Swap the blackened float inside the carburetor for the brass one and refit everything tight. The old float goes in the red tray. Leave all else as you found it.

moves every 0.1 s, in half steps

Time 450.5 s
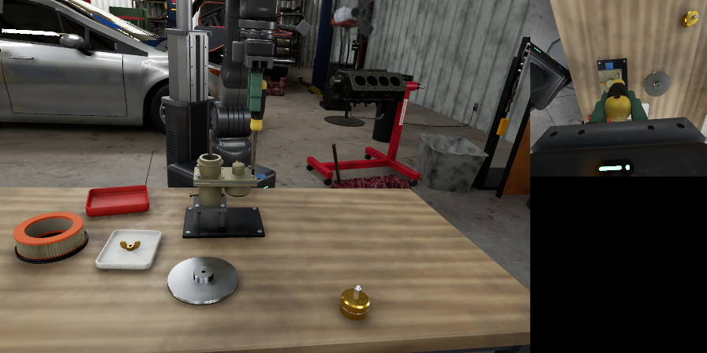C522 R499538435500600500525500403031e487465525

R505504496500382500500
R505504497500382500500
R505504497500382500500
R506504499500382500500
R507502501500390500500
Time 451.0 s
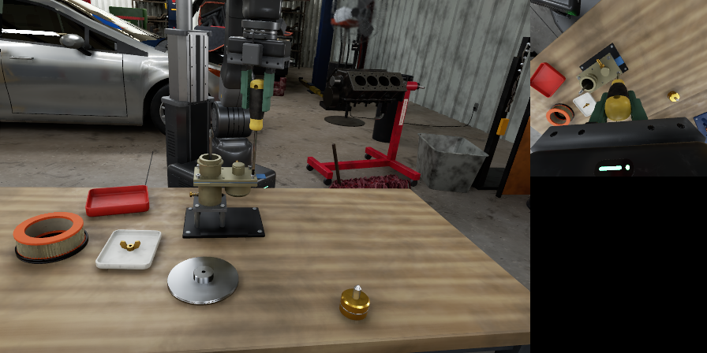C522 R500538433500600500597500476031e487465524

R505496502500430500500
R501488502500480500500
R496480502499542498500
R495476503499590498500
R493474503500610500500
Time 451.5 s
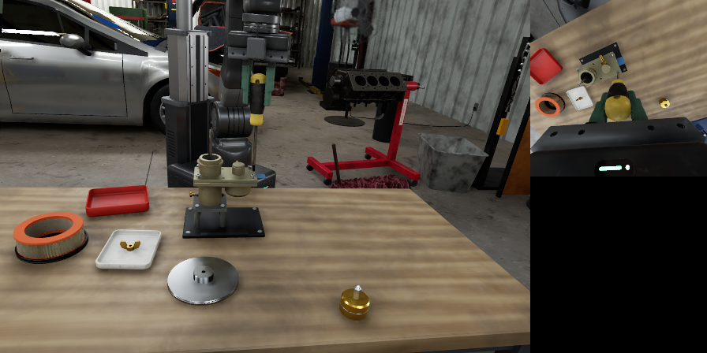C522 R500535434500600500596500473031e487465525

R495474504501614502500
R496474506500616500500
R496474506500616500500
R493476508500614500500
R487482506500614500500
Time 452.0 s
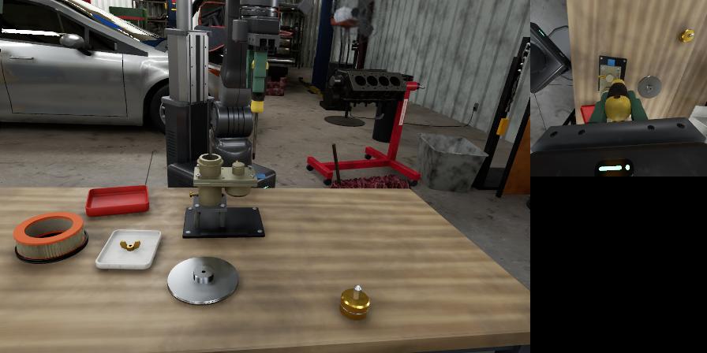C522 R499528434500600500523500403031e486465526

R476488505500616500500
R464494504500616500500
R459498502500616500500
R459498502500614500500
R461498501500614500500
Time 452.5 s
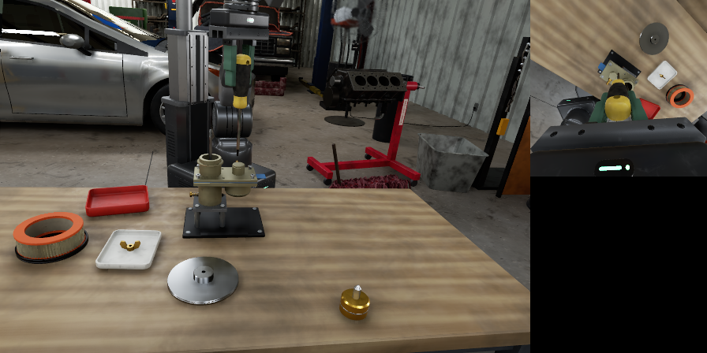C522 R491527435500600500433500426031e484465527

R462498500500616500500
R462500498500616500500
R463500496500614500500
R462498494500614500500
R463498493501616502500
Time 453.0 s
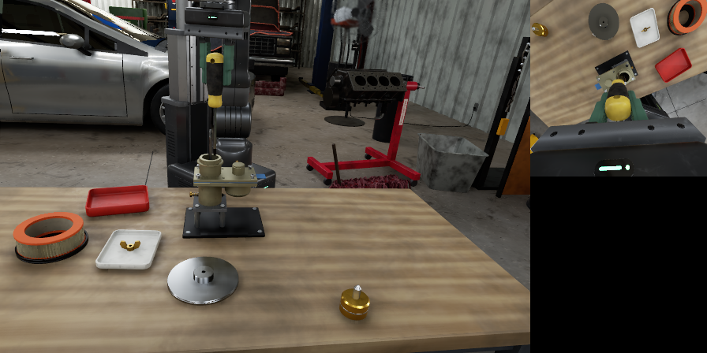C522 R479527434500600500406500534031e483465526

R466502494501616502500
R473506495498614501500
R484510494498614501500
R496512495500616500500
R500516496500616500500
